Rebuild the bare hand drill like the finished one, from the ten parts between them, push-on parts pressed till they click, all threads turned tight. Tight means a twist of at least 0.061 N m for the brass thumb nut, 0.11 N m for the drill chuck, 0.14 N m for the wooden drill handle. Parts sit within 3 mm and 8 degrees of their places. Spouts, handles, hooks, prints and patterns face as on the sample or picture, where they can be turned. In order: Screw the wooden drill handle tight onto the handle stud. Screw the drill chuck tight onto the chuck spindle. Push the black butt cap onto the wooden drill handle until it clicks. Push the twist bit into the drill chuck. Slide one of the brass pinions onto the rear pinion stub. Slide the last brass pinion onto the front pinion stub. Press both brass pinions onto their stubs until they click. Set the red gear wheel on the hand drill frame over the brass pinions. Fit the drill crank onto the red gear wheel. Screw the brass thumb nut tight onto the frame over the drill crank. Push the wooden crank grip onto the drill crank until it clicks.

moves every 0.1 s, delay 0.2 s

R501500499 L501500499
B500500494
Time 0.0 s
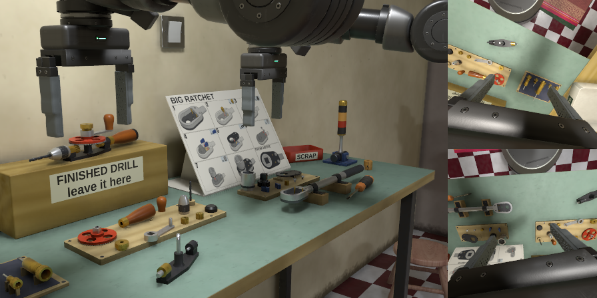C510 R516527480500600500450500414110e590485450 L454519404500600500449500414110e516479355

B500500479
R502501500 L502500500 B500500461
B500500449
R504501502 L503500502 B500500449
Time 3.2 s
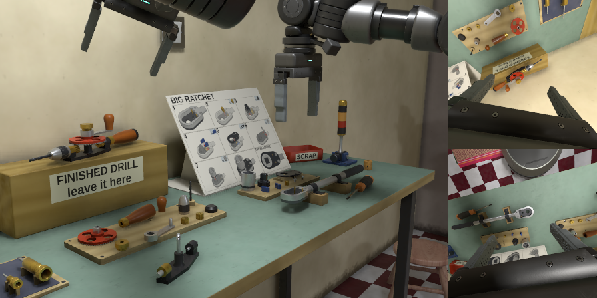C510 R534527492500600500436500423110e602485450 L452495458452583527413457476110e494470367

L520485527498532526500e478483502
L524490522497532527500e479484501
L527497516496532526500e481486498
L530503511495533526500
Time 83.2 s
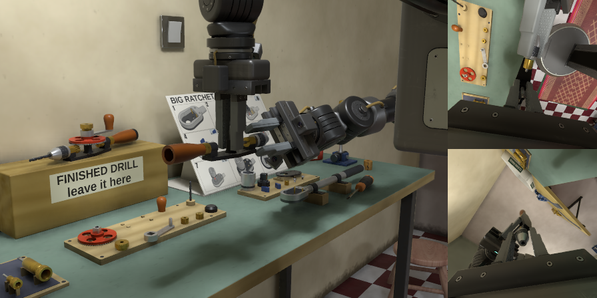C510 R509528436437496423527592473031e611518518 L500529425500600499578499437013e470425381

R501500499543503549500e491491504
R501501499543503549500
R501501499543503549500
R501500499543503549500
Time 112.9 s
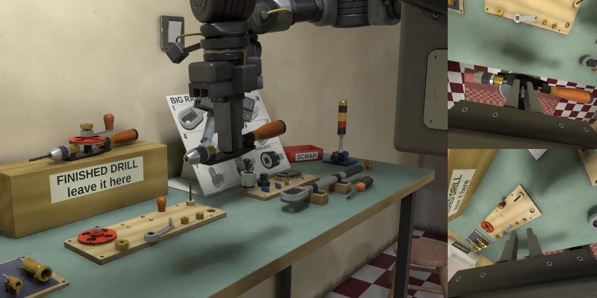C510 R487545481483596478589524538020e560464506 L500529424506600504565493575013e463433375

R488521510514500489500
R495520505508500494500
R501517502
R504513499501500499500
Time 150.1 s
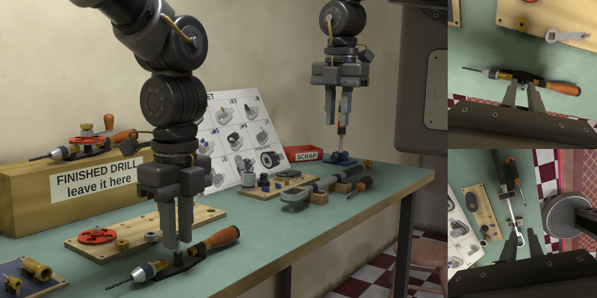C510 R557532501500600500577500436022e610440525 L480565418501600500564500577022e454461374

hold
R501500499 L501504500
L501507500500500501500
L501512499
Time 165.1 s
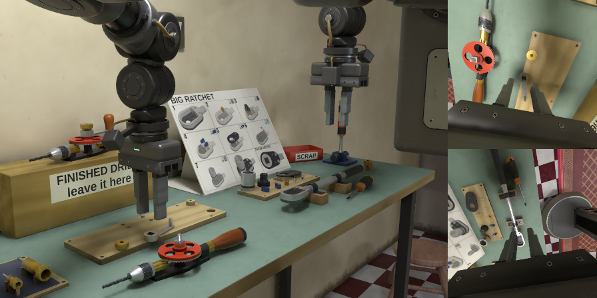C510 R556532501500600501577500436022e609440525 L466563440501600499422501563036e458469383

L502506499
hold
hold
hold
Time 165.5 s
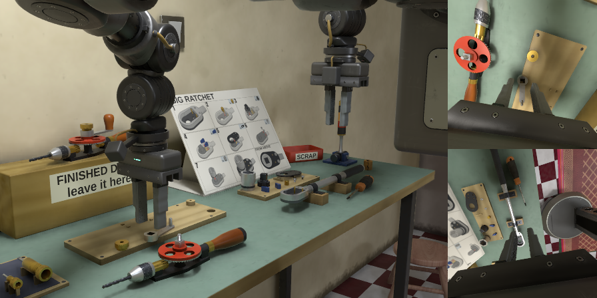C510 R556532501500600500577500436022e609440525 L466566440500600500421500561036e458471384

hold
L501503498
L501507498
L501512498
L501515499e506510507
L501513499
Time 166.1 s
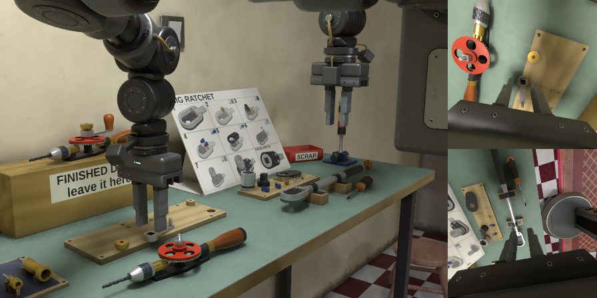C510 R556532501500600501577500436022e609440525 L466568440500600500421500561036e458473384

L501508498500501500500
L501504498
hold
hold
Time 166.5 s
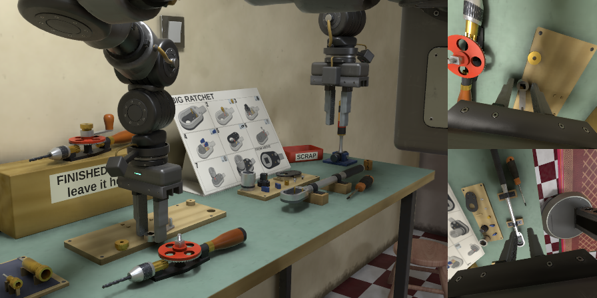C510 R556532501500600500577500436022e609440525 L466572440500600500422500562036e459474384

L501500499500500500476
hold
hold
hold
hold
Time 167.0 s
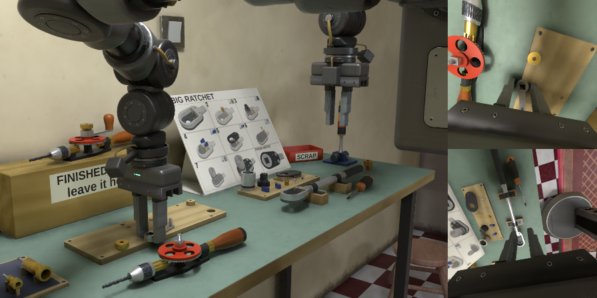C510 R556532501500600500577500436022e609440525 L466572440500600500422501562023e459474384

hold
L502498499
L502496499
L501492499
L501488497
L503480495
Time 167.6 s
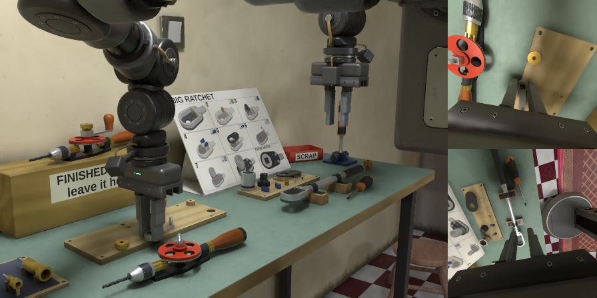C510 R556532501500600500577500436022e609440525 L466571440500600500422500562022e459473384

L506475490500502500500
L511473482500505500500
L517475473500508500500e494478487
L522480464500511500500e494473484
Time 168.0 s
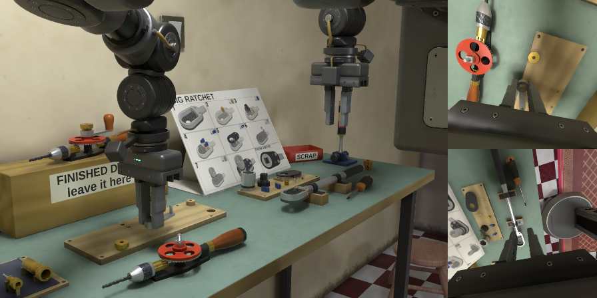C510 R556532501500600500577500436022e609440525 L467563438500600500423500564022e457468380

L524486460500512500500
L524494462499512499500
L520501469499510499500
L512507480499506500500
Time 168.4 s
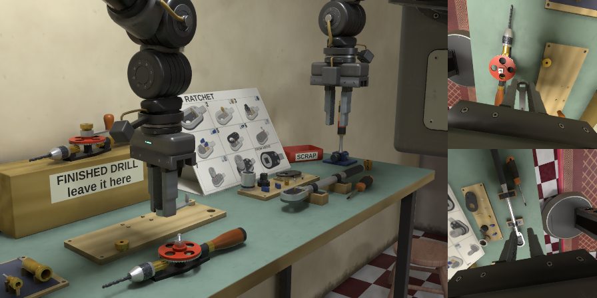C510 R557532501500600500577500436022e609440525 L475555425500600501433499574022e454459372

L506510489500503500500
L503509496
L502507498
hold
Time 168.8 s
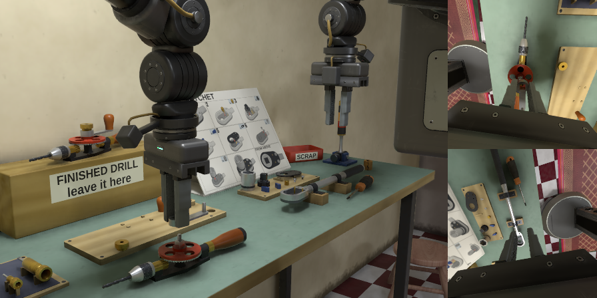C510 R556532501500600500577500436022e609440525 L480558418500600500439500579022e452461370

hold
hold
hold
hold
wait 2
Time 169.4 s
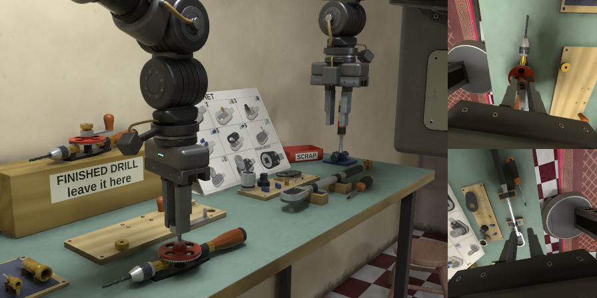C510 R556532501500600500577500436022e609440525 L480559418500600500439500579022e452462370

hold
L502501499
L502503499
L503504499500499501500
L503504499
L503505499
L502506499
L501507499
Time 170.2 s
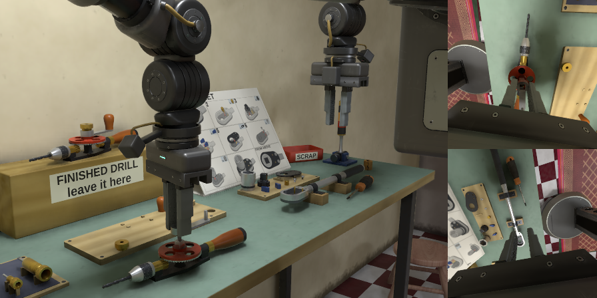C510 R556532501500600500577500436022e609440525 L480560418499600500438500579022e453463371

L501506499
L501506499
L501506499500500500500
L501507499
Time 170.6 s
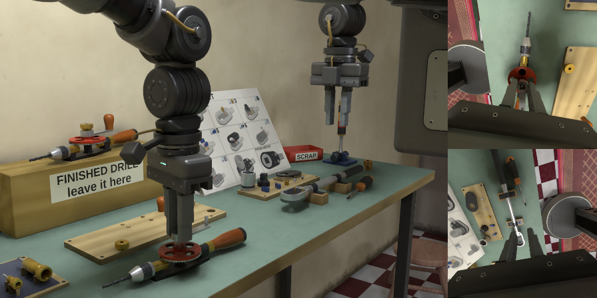C510 R556532501500600501577500436022e609440525 L480562418500600500438500579022e453465372

L501506499
L501505499
L501503499
L502502499
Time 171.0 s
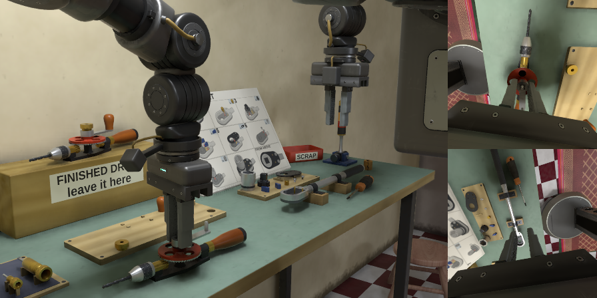C510 R556532501500600500577500436022e609440525 L480565418500600500438500579022e453467372

hold
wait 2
L501501499500500500511
hold
hold
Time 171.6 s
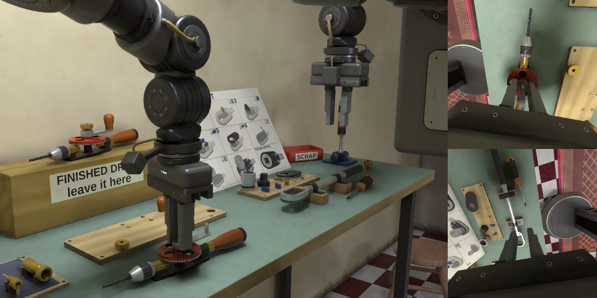C510 R556532501500600501577500436022e609440525 L481565418500600500438500579022e453467372

hold
hold
L501498499
L501494499
L501488500
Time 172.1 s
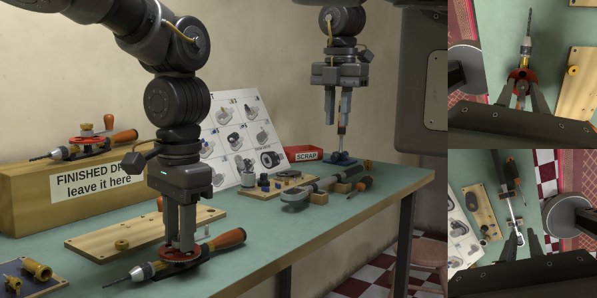C510 R556532501500600500577500436022e609440525 L481565418500600500438500579033e453467372

L501481500
L501474499e503480501
L501469499
L502467499
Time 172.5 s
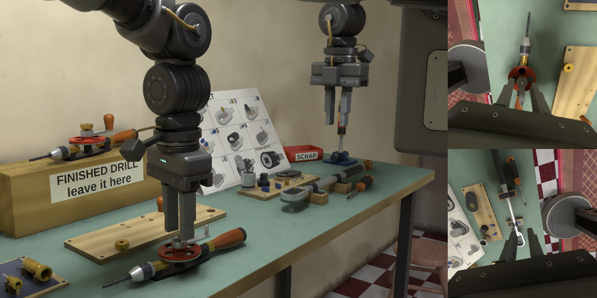C510 R556532501500600500577500436022e609440525 L480558418500600500438500579033e453462371

L502470499
L501478499
L501486499
L501494499
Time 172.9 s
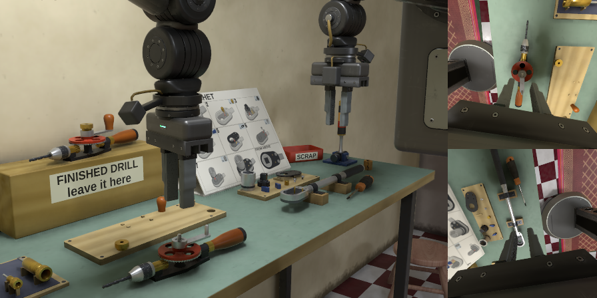C510 R557532501500600500577500436022e609440525 L481546418500600500438500579033e453453369

hold
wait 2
B500500492
B500500476
R502501499 L502500500 B500500460
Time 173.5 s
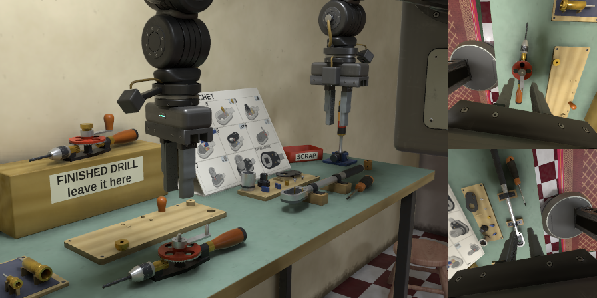C510 R556532501500600501577500436022e610440525 L480545418500600500438500579033e454451369

R504501500 B500500456
B501501468
hold
R497500497
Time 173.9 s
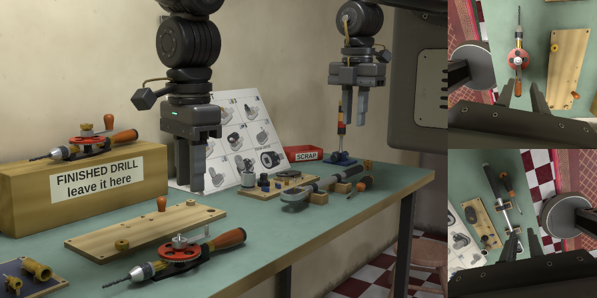C510 R571532505500600500570500428022e627440522 L486545430500600500447500585033e454451385

L498502497
hold
hold
hold
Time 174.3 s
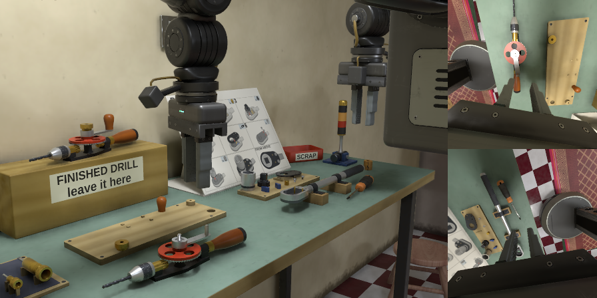C510 R571532505500600501569500428022e626440522 L486545431500600500447500585033e454451385

hold
hold
R497502496499495501523 L495503498500496500500e500500500 B500500500
R494504492498489503500 L488506499500490500500e499497497
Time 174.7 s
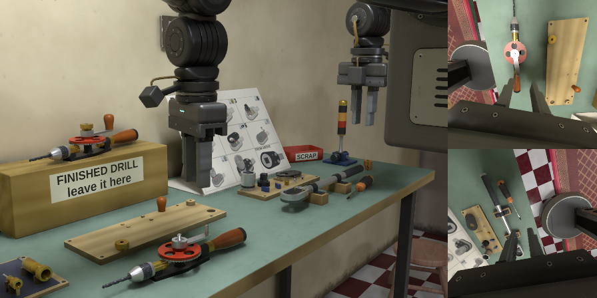C510 R571532505500600500569500428022e626440522 L486545431500600500447500585033e454451385

R486508485497480505500 L477511499500482500500e495504493
R478511478497470507500 L466515499500474500500e491513489
R469515472496459510500 L455521499501466500500e488521485
R464517467496452514500 L448526498501461500500
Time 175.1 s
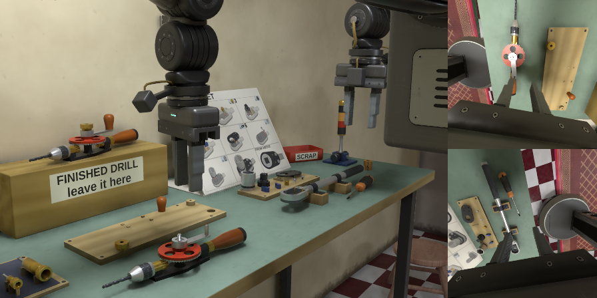C510 R567534501496600497581502442045e624442523 L480547431500600500434500575033e452452381

R462517465497450516500 L452528498500463500500
R463517465499450518500 L461528498500470500500
R464516466500452519500e477524502 L476525499500481501500
R465516467502453520500 L487521499500489501500
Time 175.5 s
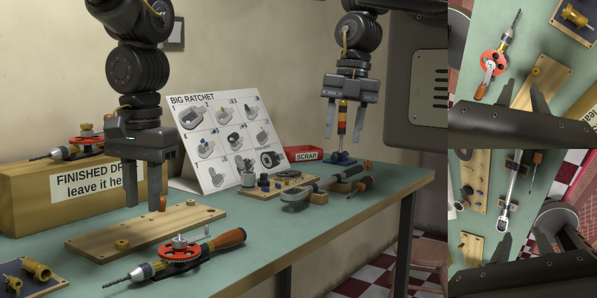C510 R554540488484598485599517502045e616450524 L461557430501600500406501535033e448461375

R463517466504452523500 L496515499
R462517465506451525500 L500511499
R462517465507453526500e475530498
R463516465509455527500
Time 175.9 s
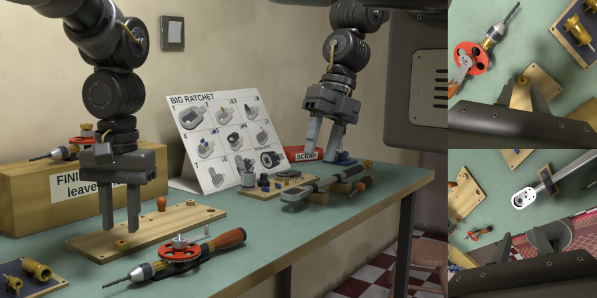C510 R540547475471592472570540560045e608460524 L455565430500600500402500521033e447466375

R464516467510458528500
R465515468511460529500
R465515468512461531500
R465515467514462532500
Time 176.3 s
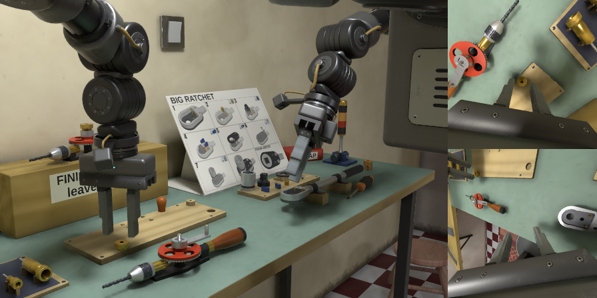C510 R525553462460583460506546589045e599471523 L455566430500600500402500521033e448466375

R466516468514465531500e475530488
R468516470514469529500
R472515474511476524500
R478514478508483518500
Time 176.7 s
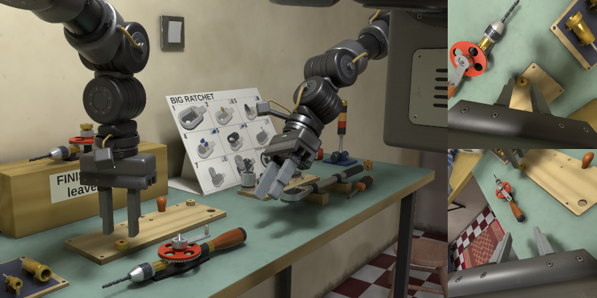C510 R512559449450571450447521582045e590482518 L455566430500600500402500521033e448466375

R485511485505491510500
R492508491
hold
hold
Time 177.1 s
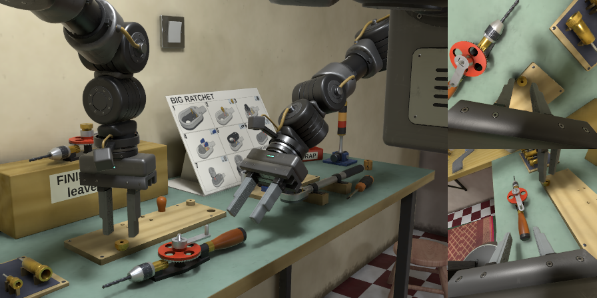C510 R504563441447565446429500570045e584489514 L455566430500600500402500521033e448466375

R501500500500500501500
hold
R501501499
hold
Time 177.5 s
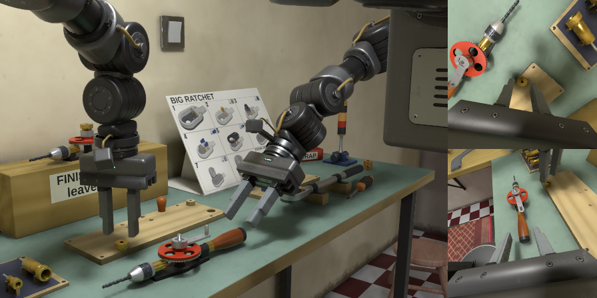C510 R503564441446565446429500570045e584489514 L455566430500600500402500521033e448466375

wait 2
L501504499
L501507499
L501512499
L501513499
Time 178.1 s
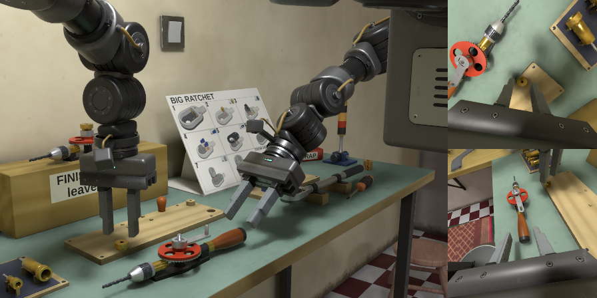C510 R503564441446564446429500570045e584489514 L455566430500600500402500521033e448467375

L501511499
L501507499
hold
hold
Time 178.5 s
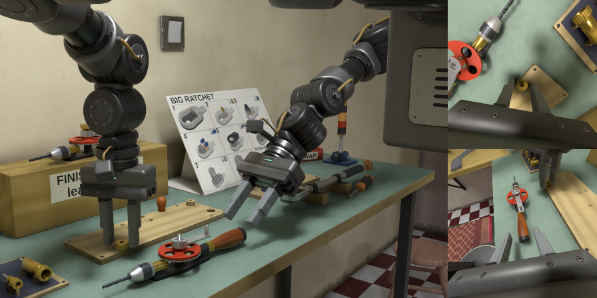C510 R503564441446564446429500570045e584489514 L455571430500600500402500521033e448470376

hold
L501500499501500500477
hold
hold
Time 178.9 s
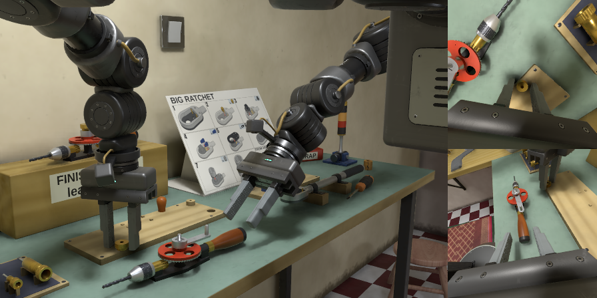C510 R503564441446564446429500570045e584489514 L455571430500600500402500521033e448470376

hold
hold
hold
hold
hold
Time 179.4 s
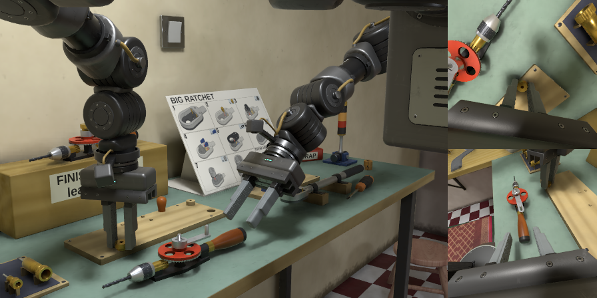C510 R503564441446564446429500570045e584489514 L455571430500600501402500521021e448470375

R499505497 L502499499
R497509495 L502496499
R495513493500500499500 L501491499
R494514492 L501486499500499500500
R494515491 L505480497499498500500
R494513492 L510476494499495500500
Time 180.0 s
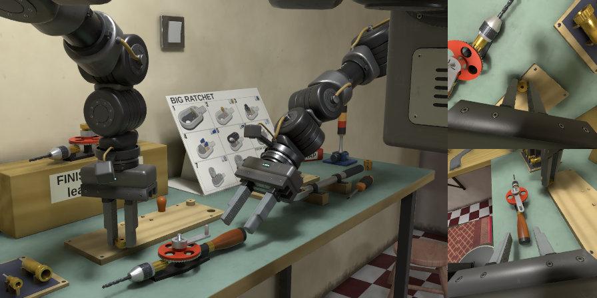C510 R502567439447565446429500570045e582493512 L455569430500600501402500521021e447468375

R495509494 L521473489500490500500
R497505495 L532475483500484500500
L540480478500480500500
R500501499500501500473 L544487476500478499500
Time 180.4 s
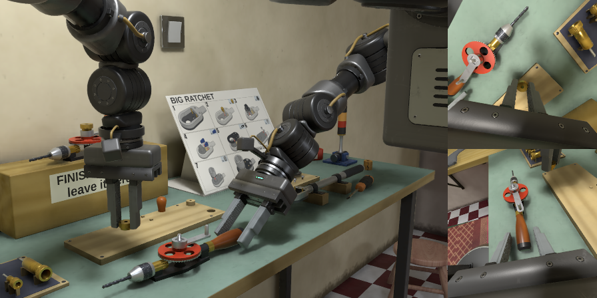C510 R499572436447565446429500570045e579496509 L461559428500600501401500512021e447463372

R501501500 L540494479500480499500e503496506
R501501500500500500500 L533501483500483499500e506493512
L521507489500489500500
L513511493500494500500
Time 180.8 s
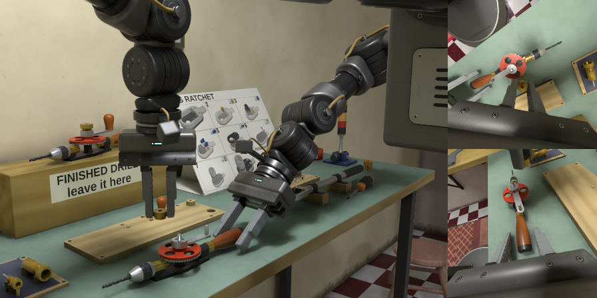C510 R499572436446565446429501571038e579496509 L475555420500600501401500487021e446462371

R501500499 L506511496
R501500499500500500491 L502507498
L501503500
L501501500
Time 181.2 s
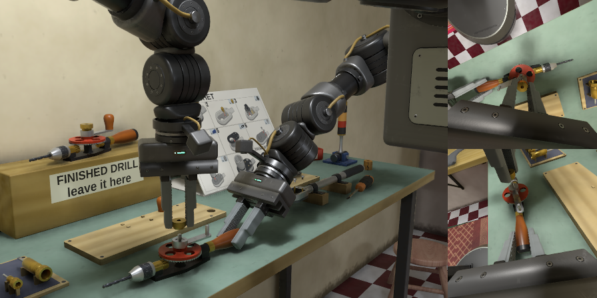C510 R499572436447565446429501570025e579496509 L481558418500600501403500477021e447462374

hold
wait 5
L502501499
L502502498499500500500
L502504498
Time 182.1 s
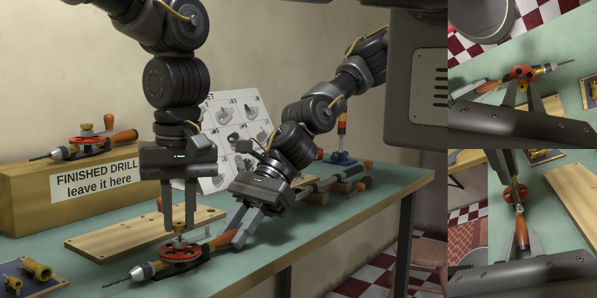C510 R499572436447565446429501570024e579496509 L481559418500600501403500477021e447462374

L501505499
L501506499
L501506499
L502505499
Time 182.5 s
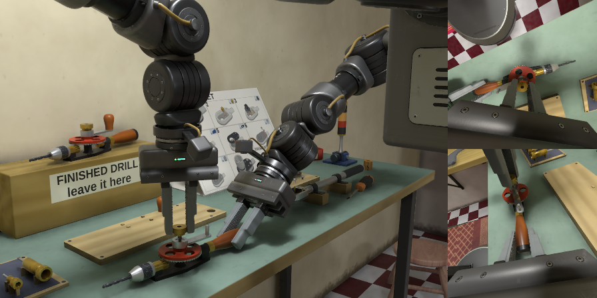C510 R499572436447565446429501570024e579496509 L481560418500600500403500477021e447463374

L502504499500500501500
hold
hold
L501502499500515500500
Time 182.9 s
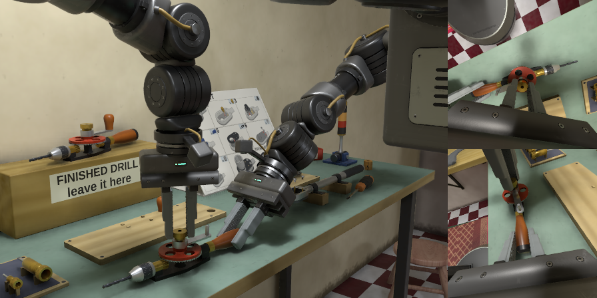C510 R499572436447565446429501570024e579496509 L481561418500600500403500477021e448464375

L501502499500531500500
L501502499500547500500e502498504
L501502499500556500500
L501502499500560500500
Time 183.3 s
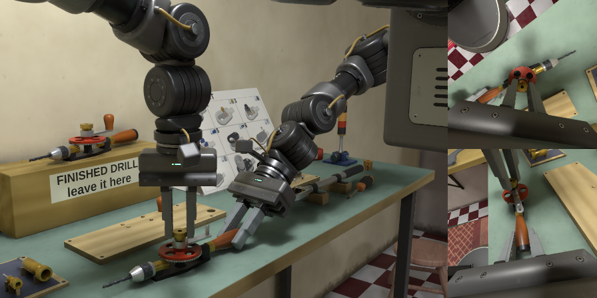C510 R499572436447565446429501570024e579496509 L481561418500600500401500512021e448464375

L501502499500562500500e503497506
L501502499500561500500
L501502499500562500500
L501502499500562500500
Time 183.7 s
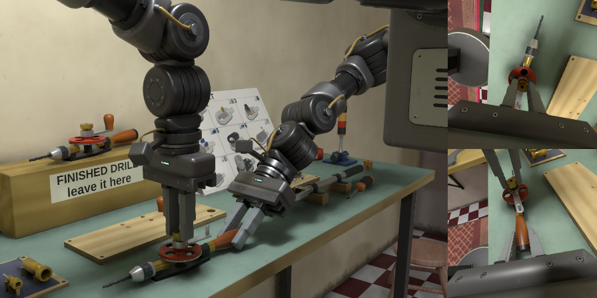C510 R499572436447565446429501570024e579496509 L481561418500600500441500580021e448461376

L501502499499562500500e502497505
L501502499499562500500
L501502499500562500500
L501502499500562500500e503496506
